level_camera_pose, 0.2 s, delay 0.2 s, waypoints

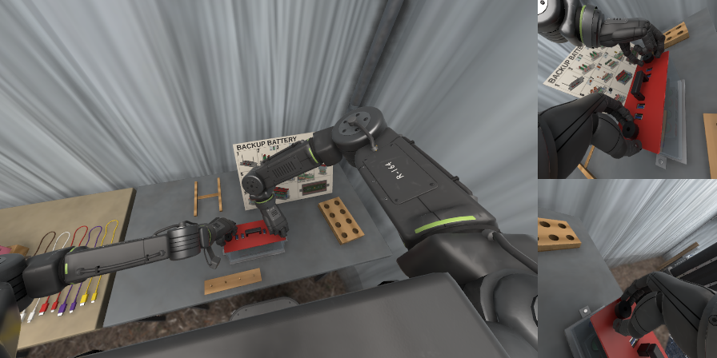R 31 611 256, -1 100 0, 60 1 -80, 30, tips 12 18 104, 20 61 105, 5 60 105, -9 34 55, -18 33 50. L -135 612 219, -1 100 -1, -54 -1 -84, 29, tips 13 -18 105, 20 -60 105, 6 -60 106, -8 -34 55, -18 -33 50. Base. Camera 753, 0 80 61, 100 0 0
R508653314499600500560501420030t500500500i500500500m500500500r500500500l500500500 L466653305499600499446499416029t500500500i500500500m500500500r500500500l500500500 B500500500

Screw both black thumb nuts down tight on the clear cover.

R508653314500600500577500436029m500500499 L466653305500600500468500405029l500500499 B500500501
